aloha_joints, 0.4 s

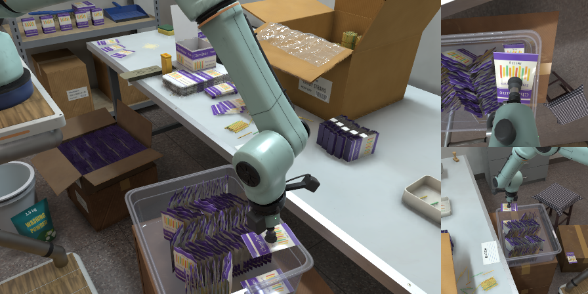R joints 45 72 -12 76 36 29 103, 622 -586 768, 17 -5 -98, -2 -100 4, 0. Camera 234 -959 1328, 48 68 -55, 82 -58 0
[0.783, 1.249, -0.206, 1.319, 0.620, 0.511, 1.790, 0.00]

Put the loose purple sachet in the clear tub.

[0.803, 1.343, -0.169, 1.247, 0.606, 0.482, 1.729, 0.00]
